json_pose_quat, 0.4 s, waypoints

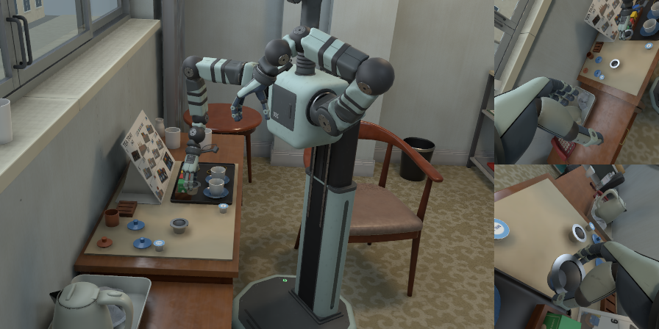R 299 -363 734, 0 -1 -100, 65 76 0, 64, tips 13 2 104, 20 79 105, 5 78 105, -8 34 50. L 333 157 1201, -12 13 -98, -64 75 18, 70, tips 13 2 105, 17 -81 105, 3 -81 105, -11 -81 102. Base. Camera 1013 1326 1678, -45 -79 -42, -88 48 4
{"right": {"position": [0.299, -0.363, 0.734], "rotation": [0.004, 0.348, 0.937, -0.003], "gripper": 0.064, "thumb": [0.013, 0.002, 0.104], "index": [0.020, 0.079, 0.105], "middle": [0.005, 0.078, 0.105], "ring": [-0.008, 0.034, 0.050]}, "left": {"position": [0.333, 0.157, 1.201], "rotation": [0.032, 0.343, -0.935, -0.082], "gripper": 0.070, "thumb": [0.013, 0.002, 0.105], "index": [0.017, -0.081, 0.105], "middle": [0.003, -0.081, 0.105], "ring": [-0.011, -0.081, 0.102]}, "base": [0.000, 0.000, 0.000]}

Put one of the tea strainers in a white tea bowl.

{"right": {"position": [0.212, -0.382, 0.763], "rotation": [0.001, 0.462, 0.887, -0.002], "gripper": 0.049, "thumb": [0.013, 0.010, 0.105], "index": [0.020, 0.075, 0.106], "middle": [0.005, 0.073, 0.104], "ring": [-0.008, 0.035, 0.047]}, "left": {"gripper": 0.071, "thumb": [0.012, 0.003, 0.105], "middle": [0.004, -0.081, 0.105], "ring": [-0.010, -0.081, 0.102]}}
